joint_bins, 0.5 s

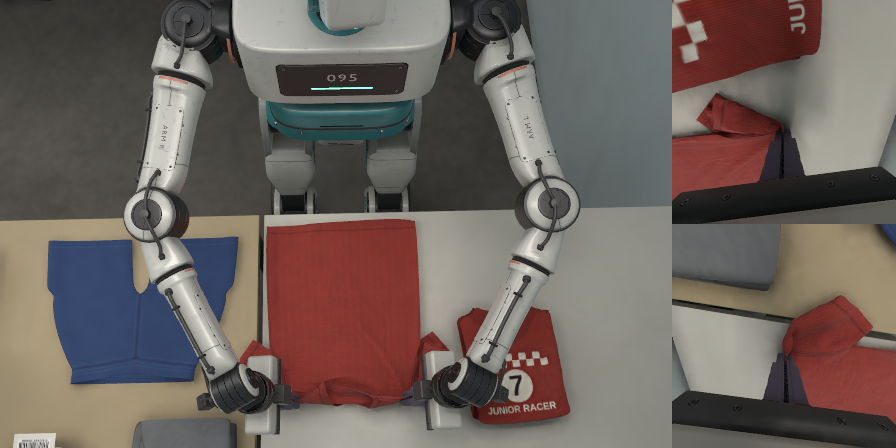R joints 76 15 -84 44 92 -71 -64, 632 -105 21, 7 27 -96, -100 0 -7, 3. L joints 79 19 -94 48 100 -67 -64, 629 126 20, 8 -28 -96, 100 2 7, 3. Torso joints 344. Base. Camera 649 -10 1246, -29 0 -96, 1 100 -1

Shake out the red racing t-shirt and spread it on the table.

128 128 128 128 126 131 128 2 127 129 129 129 127 130 129 1 128 128 128 128
